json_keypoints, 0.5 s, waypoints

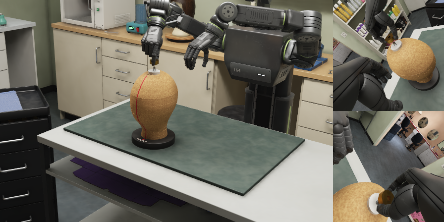R 672 -103 1172, 2 -3 -100, 91 43 1, 14, tips 15 23 105, 12 61 105, 5 38 53, -9 36 47, -19 35 43. L 594 18 1164, 0 0 -100, -87 50 0, 45, tips 13 -10 104, 18 -68 105, 3 -68 106, -11 -69 102, -23 -70 91. Base. Camera 1912 843 1591, -76 -54 -36, -59 81 2
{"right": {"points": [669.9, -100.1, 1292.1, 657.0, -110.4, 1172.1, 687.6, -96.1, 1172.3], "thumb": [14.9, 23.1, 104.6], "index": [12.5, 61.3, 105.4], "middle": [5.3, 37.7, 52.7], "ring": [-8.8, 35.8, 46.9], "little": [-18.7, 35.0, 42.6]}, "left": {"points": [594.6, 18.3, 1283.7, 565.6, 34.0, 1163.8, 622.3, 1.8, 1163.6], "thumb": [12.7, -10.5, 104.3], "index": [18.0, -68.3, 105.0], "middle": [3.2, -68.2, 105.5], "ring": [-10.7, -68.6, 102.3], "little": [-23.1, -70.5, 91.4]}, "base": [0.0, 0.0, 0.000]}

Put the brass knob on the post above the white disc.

{"right": {"points": [668.4, -98.4, 1288.6, 661.8, -105.9, 1168.6, 679.9, -97.4, 1168.8], "thumb": [14.9, 38.1, 99.6], "index": [15.0, 44.7, 101.5], "middle": [5.2, 37.7, 52.6], "ring": [-9.0, 36.2, 47.6], "little": [-17.8, 34.4, 42.9]}, "left": {"points": [594.4, 18.4, 1283.8, 565.6, 34.2, 1163.9, 622.1, 2.0, 1163.7], "thumb": [12.8, -10.2, 104.1], "index": [17.9, -69.0, 104.9], "middle": [3.1, -68.7, 105.4], "ring": [-10.5, -68.4, 102.3], "little": [-23.1, -70.6, 91.4]}}
